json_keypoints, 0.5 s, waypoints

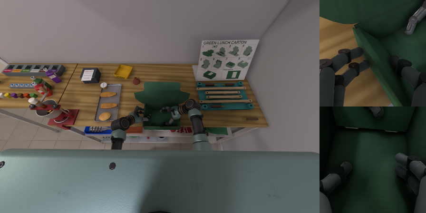R 423 -20 22, 0 72 -70, 99 10 9, 70, tips 0 -43 145, 12 43 147, -12 45 146. L 442 107 49, 61 -41 -68, -56 -83 0, 38, tips 0 37 146, 12 -23 146, -12 -11 147. Base. Head 1 62. Camera 112 0 761, 47 0 -88, 1 -100 0
{"right": {"points": [423.3, -105.8, 105.1, 378.2, -23.9, 17.3, 467.5, -15.3, 25.7], "thumb": [0.0, -43.2, 144.7], "index": [11.5, 43.3, 146.6], "middle": [-11.5, 44.7, 146.4]}, "left": {"points": [369.2, 156.2, 130.5, 426.4, 83.3, 49.0, 458.5, 131.1, 49.0], "thumb": [0.0, 37.3, 145.6], "index": [11.5, -23.3, 146.5], "middle": [-11.5, -11.5, 147.1]}, "base": [0.0, 0.0, 0.000], "head": [0.010, 1.080]}

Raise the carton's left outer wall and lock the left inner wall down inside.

{"right": {"points": [419.6, -105.0, 93.1, 375.2, -24.3, 3.8, 464.8, -15.7, 12.8], "thumb": [0.0, -43.9, 145.6], "index": [11.5, 43.0, 146.6], "middle": [-11.5, 43.0, 146.7]}, "left": {"points": [370.6, 156.7, 129.4, 436.0, 96.2, 47.8, 451.3, 119.1, 47.8], "thumb": [0.0, 11.1, 138.8], "index": [11.5, -2.7, 139.2], "middle": [-11.5, 9.8, 136.0]}}
